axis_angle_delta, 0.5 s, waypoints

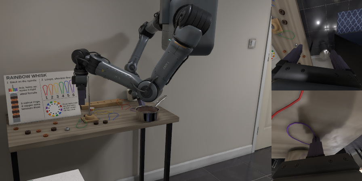R 127 -432 18, -29 31 -91, -74 -67 0, 1. L 499 18 226, 0 0 -100, 0 100 0, 94. Base. Camera 403 1297 617, -12 -96 -26, -99 12 2

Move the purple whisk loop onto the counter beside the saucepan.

right position: 0.0 0.0 0.0; gripper: 1.5
left position: 0.0 0.0 0.0
base: 0.0 0.0 0.0
